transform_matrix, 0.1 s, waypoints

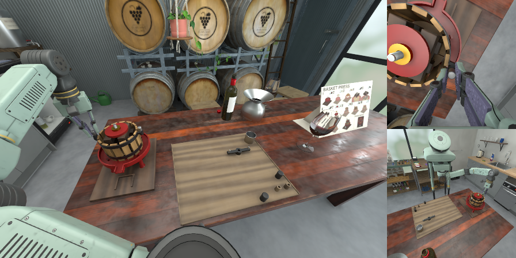R 638 411 215, 0 0 -100, -58 82 0, 14. Base. Head 0 40. Camera 241 0 553, 77 0 -64, 0 -100 0
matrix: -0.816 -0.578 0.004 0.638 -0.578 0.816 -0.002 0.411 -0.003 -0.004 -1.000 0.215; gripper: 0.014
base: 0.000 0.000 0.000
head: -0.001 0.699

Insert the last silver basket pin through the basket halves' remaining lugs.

matrix: -0.813 -0.582 0.008 0.638 -0.582 0.813 0.003 0.411 -0.008 -0.002 -1.000 0.206; gripper: 0.006
head: -0.009 0.696
